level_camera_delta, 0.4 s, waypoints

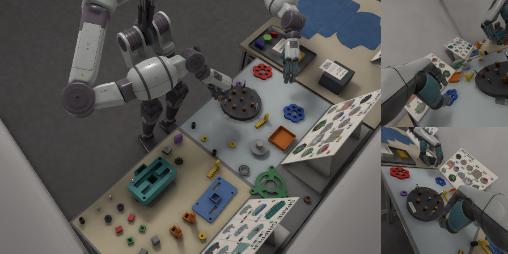R 163 1283 1015, 5 100 0, 98 -4 -20, 0, tips 22 43 153, 25 72 155, 8 55 80. L 468 1279 1130, 0 88 -47, 1 47 88, 30, tips 21 -33 153, 30 -83 155, 6 -83 155. Base. Camera 2249, 2 83 56, 100 -3 0

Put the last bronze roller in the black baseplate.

R596496543500500500500t501508498i501492498m500501498 L501501500500500500501t500501500i500500500m500500500 B500500500
